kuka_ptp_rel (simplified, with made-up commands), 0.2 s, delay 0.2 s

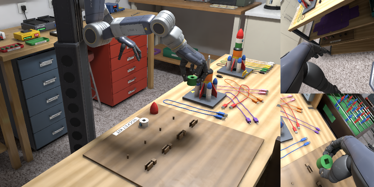R joints 51 10 -25 92 23 -69 -27, 469 -337 1004, -1 5 -100, 100 2 -1, 30, tips 15 24 124, 23 70 125, 6 70 125, -10 43 56, -22 42 50. L joints 66 -41 18 94 58 -62 -112, 124 254 856, 0 0 -100, -100 0 0, 96, tips 15 12 123, 21 -106 124, 4 -106 125, -13 -107 122, -28 -104 102. Torso joints 813. Base. Camera 417 -1309 1428, -13 88 -45, 99 14 -1

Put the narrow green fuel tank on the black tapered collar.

R: PTP_REL {A1 -5.95, A2 3.89, A3 -2.36, A4 -1.97, A5 -1.35, A6 0.03, A7 6.36}
R: GRIP(15.6)
